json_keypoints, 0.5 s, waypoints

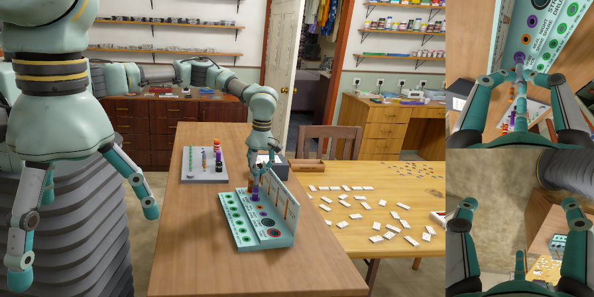R 378 -360 381, 0 0 -100, 0 100 0, 142, tips 0 -82 147, 71 41 147, -71 41 147. L 560 313 144, 0 0 -100, -34 -94 0, 12, tips 0 14 145, 10 -10 145, -15 -3 145. Base. Camera 579 -617 592, -14 92 -37, 98 17 4
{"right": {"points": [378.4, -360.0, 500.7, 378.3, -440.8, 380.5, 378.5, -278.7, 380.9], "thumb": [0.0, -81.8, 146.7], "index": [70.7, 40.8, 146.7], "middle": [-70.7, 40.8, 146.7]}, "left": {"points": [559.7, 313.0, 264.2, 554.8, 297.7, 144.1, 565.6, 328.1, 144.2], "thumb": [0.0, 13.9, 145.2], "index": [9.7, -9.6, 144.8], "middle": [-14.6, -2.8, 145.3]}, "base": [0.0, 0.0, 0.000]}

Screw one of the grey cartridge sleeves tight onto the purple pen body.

{"right": {"points": [378.3, -359.7, 500.9, 378.1, -440.4, 380.7, 378.3, -278.3, 381.1]}, "left": {"points": [558.0, 312.2, 258.2, 548.9, 308.0, 138.1, 567.6, 317.1, 138.2], "thumb": [0.0, 1.4, 138.6], "index": [-1.4, 6.4, 135.8], "middle": [7.7, -1.3, 135.4]}, "base": [0.2, 0.1, -0.001]}
